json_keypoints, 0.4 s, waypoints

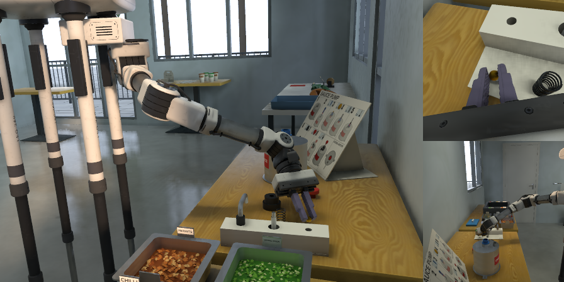R 750 -464 41, 19 -74 -64, -97 -24 -1, 15. Base. Camera 519 -1324 467, -1 97 -25, 100 0 -5
{"arm": {"points": [727.2, -375.0, 118.0, 766.5, -459.9, 40.9, 732.8, -468.3, 40.7]}, "base": [0.0, 0.0, 0.000]}

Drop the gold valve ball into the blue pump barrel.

{"arm": {"points": [702.5, -268.4, 194.5, 772.2, -332.7, 119.2, 746.3, -352.4, 119.1]}, "base": [-0.1, -0.2, 0.000]}
